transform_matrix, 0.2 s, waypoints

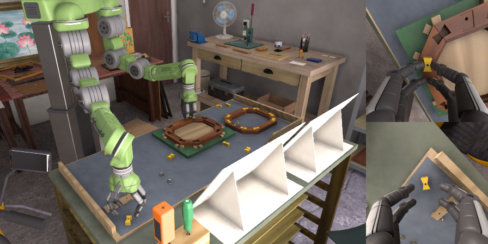R 436 -663 931, 0 0 -100, -100 -4 0, 49, tips 18 -33 146, 18 33 147, -18 33 146, -18 -32 146. L 525 20 943, 0 -1 -100, 47 -88 1, 10, tips 18 14 146, 18 -13 146, -18 -8 145, -18 9 145. Base. Camera 759 -1353 1633, -17 87 -46, 98 18 -2
right matrix: 0.038 -0.999 -0.001 0.436 -0.999 -0.038 0.001 -0.663 -0.001 0.001 -1.000 0.931; gripper: 0.049; thumb: 0.018 -0.033 0.146; index: 0.018 0.033 0.147; middle: -0.018 0.033 0.146; ring: -0.018 -0.032 0.146
left matrix: 0.881 0.473 0.000 0.525 0.473 -0.881 -0.006 0.020 -0.003 0.005 -1.000 0.943; gripper: 0.010; thumb: 0.018 0.014 0.146; index: 0.018 -0.013 0.146; middle: -0.018 -0.008 0.145; ring: -0.018 0.009 0.145
base: 0.000 0.000 0.000

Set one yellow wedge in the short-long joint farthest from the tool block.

right gripper: 0.050; thumb: 0.018 -0.032 0.146; index: 0.018 0.034 0.147
left matrix: 0.881 0.473 -0.001 0.525 0.473 -0.881 -0.007 0.020 -0.004 0.005 -1.000 0.950; gripper: 0.017; thumb: 0.018 0.017 0.146; index: 0.018 -0.016 0.146; middle: -0.018 -0.010 0.145; ring: -0.018 0.011 0.145
